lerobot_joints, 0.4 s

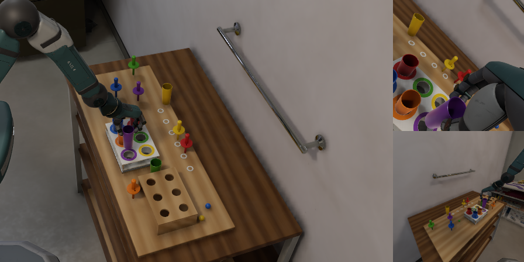R joints -22 26 130 -13 0, 496 194 981, 0 0 -100, 93 37 0, 31, tips 14 22 124, 24 67 125, 6 69 125. Torso joints 724. Base. Camera 488 -1052 2302, 13 68 -72, 99 -7 10
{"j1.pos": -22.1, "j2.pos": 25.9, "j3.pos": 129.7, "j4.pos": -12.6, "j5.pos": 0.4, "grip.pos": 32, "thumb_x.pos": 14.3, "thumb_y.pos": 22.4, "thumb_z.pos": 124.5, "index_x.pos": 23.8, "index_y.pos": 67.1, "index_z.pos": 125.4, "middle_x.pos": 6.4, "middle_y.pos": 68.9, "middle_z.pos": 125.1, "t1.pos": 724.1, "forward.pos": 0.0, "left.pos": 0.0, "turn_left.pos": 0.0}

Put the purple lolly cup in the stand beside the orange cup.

{"j1.pos": -21.3, "j2.pos": 29.8, "j3.pos": 129.2, "j4.pos": -16.1, "j5.pos": 0.2, "grip.pos": 16, "thumb_x.pos": 15.4, "thumb_y.pos": 32.7, "thumb_z.pos": 122.6, "index_x.pos": 22.8, "index_y.pos": 60.3, "index_z.pos": 123.8, "middle_x.pos": 6.4, "middle_y.pos": 65.0, "middle_z.pos": 124.1, "t1.pos": 724.1, "forward.pos": 0.0, "left.pos": 0.0, "turn_left.pos": 0.0}
